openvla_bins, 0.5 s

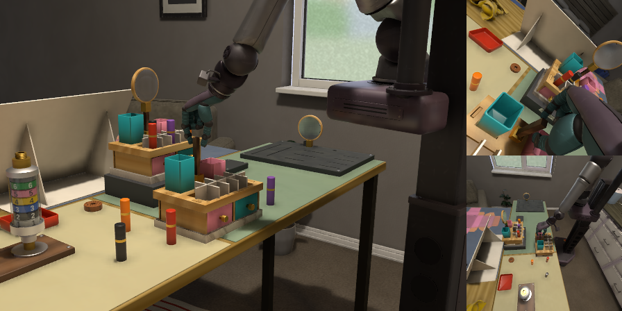R -90 -38 1255, -2 96 28, -82 -18 55, 14, tips 15 27 124, 15 67 126, 7 44 70, -10 41 61, -21 40 55. Base. Camera 452, 1 -97 -24

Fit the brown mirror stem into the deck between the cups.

129 102 122 128 128 128 37 128 128 128 128 128 128 128 128 130 128 128 130 128 128 130 128 128 128
